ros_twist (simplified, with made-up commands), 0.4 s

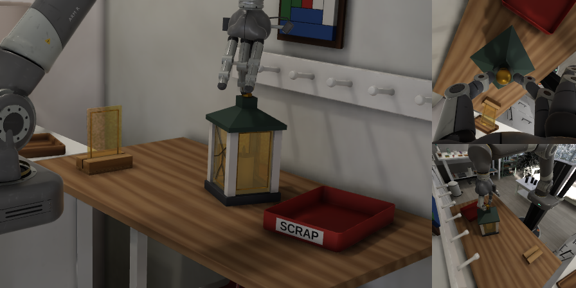R 699 1 284, 0 0 -100, -83 -55 0, 39, tips 0 -32 176, 30 122 159, 0 30 178, -30 125 157. Camera -472 -1190 561, 65 72 -25, 75 -66 4

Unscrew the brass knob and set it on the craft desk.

twist: {linear: {x: 0.002, y: -0.001, z: -0.001}, angular: {x: 0.00, y: -0.01, z: -1.98}}
gripper: {position: 0.038}
thumb: {thumb_x: 0.000, thumb_y: 0.000, thumb_z: 0.000}
index: {index_x: 0.000, index_y: 0.000, index_z: 0.000}
middle: {middle_x: 0.000, middle_y: 0.000, middle_z: 0.000}
ring: {ring_x: 0.000, ring_y: 0.000, ring_z: 0.000}
